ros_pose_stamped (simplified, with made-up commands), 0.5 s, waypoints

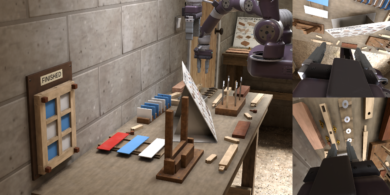R 487 -485 141, -1 0 -100, -100 2 1, 34. L 369 193 440, 0 0 -100, 0 -100 0, 94. Base. Camera -135 2035 710, 35 -90 -27, -93 -36 1
right_pose: {position: {x: 0.4873, y: -0.4846, z: 0.1406}, orientation: {x: 0.699, y: -0.715, z: -0.004, w: 0.002}}
right_gripper: {position: 0.0336}
left_pose: {position: {x: 0.3694, y: 0.1928, z: 0.4396}, orientation: {x: 1.000, y: 0.000, z: -0.002, w: 0.001}}
left_gripper: {position: 0.0940}
base: {forward: 0.0000, left: 0.0000, turn_left: 0.000}

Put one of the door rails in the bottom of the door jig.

right_pose: {position: {x: 0.4853, y: -0.4858, z: 0.1411}, orientation: {x: 0.699, y: -0.715, z: -0.004, w: 0.000}}
left_pose: {position: {x: 0.3682, y: 0.1917, z: 0.4403}, orientation: {x: 1.000, y: 0.000, z: 0.000, w: 0.000}}
base: {forward: 0.0399, left: 0.0234, turn_left: -0.016}
